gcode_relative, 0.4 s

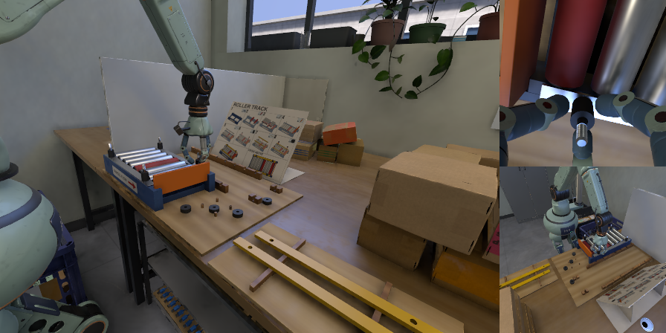R 461 41 848, -1 -1 -100, 27 96 -1, 27, tips 0 -22 146, 19 10 146, -19 11 146. Base. Camera 15 -581 1108, 71 62 -34, 67 -74 6

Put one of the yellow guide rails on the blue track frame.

G91 G1 X-1.8 Y-6.0 Z39.8 A0.0 B0.0 C-0.2 S29.1
M100 (thumb) 0.0 -2.9 0.5
M100 (index) 3.0 1.9 0.0
M100 (middle) -2.7 1.2 1.0
